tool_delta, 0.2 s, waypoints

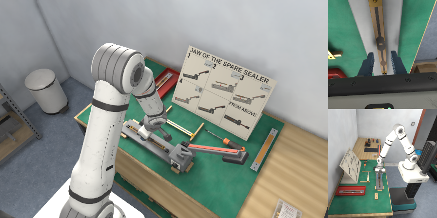R -108 916 585, -27 94 21, -59 0 -80, 35. Base. Camera 978, -2 78 62, 100 3 0

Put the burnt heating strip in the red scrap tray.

R502499509
